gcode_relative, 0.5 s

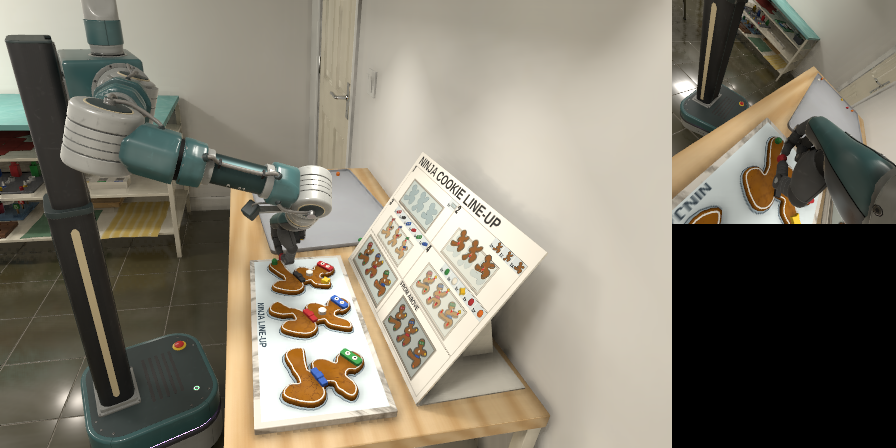R 263 -488 64, 0 1 -100, 12 99 1, 2, tips 18 34 106, 19 57 108, 7 45 64, -10 42 57, -22 41 52. Base. Camera -67 -1187 554, 48 74 -46, 85 -52 5

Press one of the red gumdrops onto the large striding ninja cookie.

G91 G1 X-43.5 Y-67.4 Z-21.1 A-0.1 B0.0 C4.6 S0.3
